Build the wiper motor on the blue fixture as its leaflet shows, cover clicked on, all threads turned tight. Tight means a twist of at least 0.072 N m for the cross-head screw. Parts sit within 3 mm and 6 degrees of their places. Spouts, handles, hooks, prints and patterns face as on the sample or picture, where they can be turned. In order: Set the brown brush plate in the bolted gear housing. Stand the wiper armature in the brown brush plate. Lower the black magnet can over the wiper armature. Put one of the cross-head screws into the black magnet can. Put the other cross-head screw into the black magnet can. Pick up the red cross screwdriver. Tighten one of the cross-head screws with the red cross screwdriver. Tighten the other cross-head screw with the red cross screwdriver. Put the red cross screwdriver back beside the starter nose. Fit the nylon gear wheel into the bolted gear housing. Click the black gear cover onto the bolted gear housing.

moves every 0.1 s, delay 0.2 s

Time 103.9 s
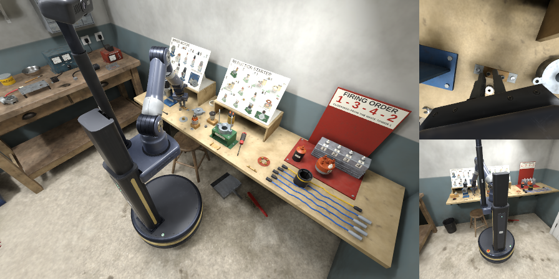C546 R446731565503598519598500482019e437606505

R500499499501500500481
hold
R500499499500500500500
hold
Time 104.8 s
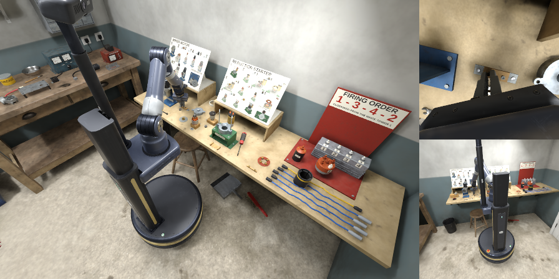C546 R446731565503598519598500482008e437605505

R500467501500503501500
R500455505500508502500
R500446510499514504500
R496444517498521506500
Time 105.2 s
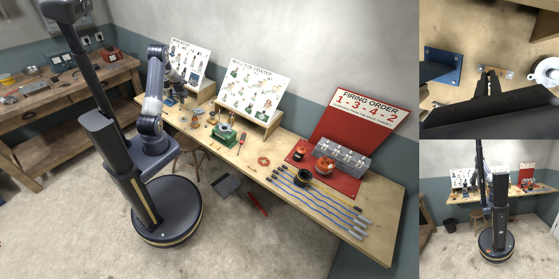C546 R446719566503598519598501478008e435598498

R491447523498528508500
R486452527498533508500
R481457528498536508500
R474463528498537506500
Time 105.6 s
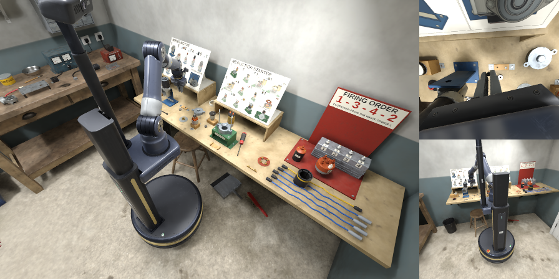C546 R443696575500599516583508445008e433595494

R469467525497536503500
R464472521497536501500
R460474518497536500500
R459477512497538500500
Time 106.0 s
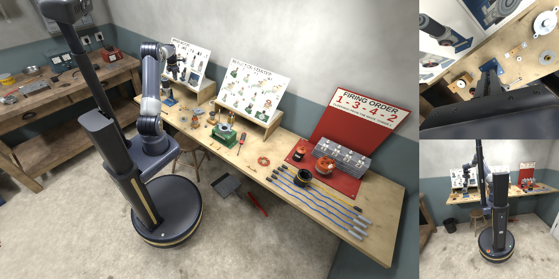C546 R431680587502599510542508410008e426599500

R461482505497539499500
R467490496496538497500
R475499489495537496500
R486510483495535495500
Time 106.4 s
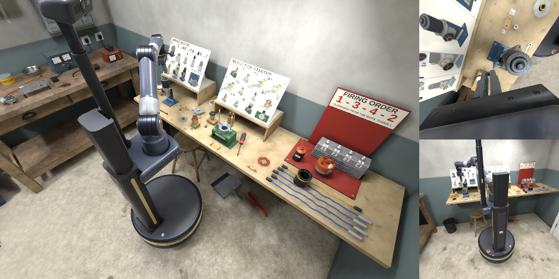C546 R413671591508600502486503401008e417606507

R495520480495530495500
R500527481496521496500
R504530485497513497500
R505524491499506499500
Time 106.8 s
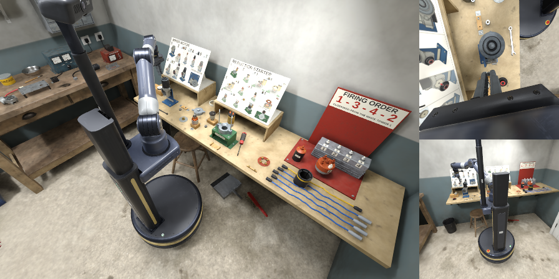C546 R408677584514598488441499419008e414608508

R504515495
R502506497
R500501498500500500500
hold
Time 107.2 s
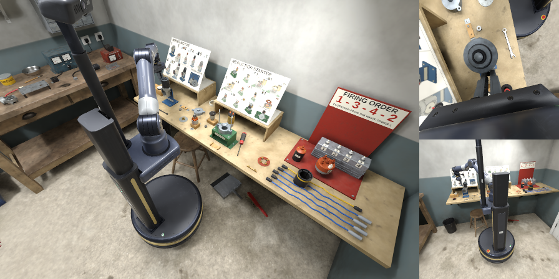C546 R410686581515598485435498424008e414609508

hold
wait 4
R501500499
R501501499
R501503499
